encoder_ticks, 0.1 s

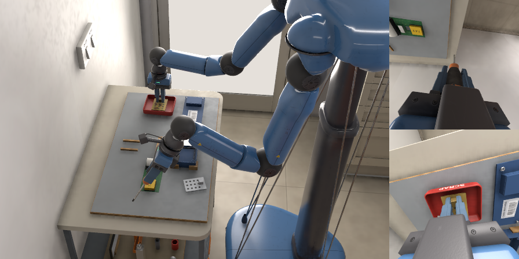R joints 20 23 66 0 -89 77, 545 -382 45, 0 0 -100, -99 12 0, 13. L joints 6 6 123 0 -100 167, 529 262 248, 48 5 -88, 10 99 11, 33. Torso joints 766. Base. Camera 376 1392 1468, 1 -74 -67, -100 -1 0
2272,2312,2797,2048,1035,2925,13,2115,2115,3449,2048,907,3943,33,766,0,0,2048

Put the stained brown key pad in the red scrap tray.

2272,2312,2778,2048,1055,2925,0,2115,2114,3450,2048,907,3943,0,766,0,0,2048
